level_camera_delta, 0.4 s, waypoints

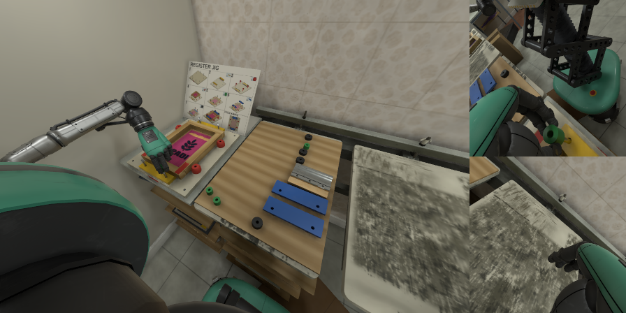R 510 331 86, 2 100 0, 50 -1 86, 96, tips 15 -12 123, 21 106 124, 4 106 125, -13 107 122, -28 104 102. L -274 402 361, 0 100 -1, -64 1 77, 15, tips 15 -31 124, 24 -62 125, 6 -59 125, -10 -43 56, -22 -42 51. Base. Head 30 38. Camera 1287, -3 71 71, 100 4 0

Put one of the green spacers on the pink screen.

R500500500t500500500 L500509500500500500485t503485496i498510496m500504499r500501500l501501500 B500500500
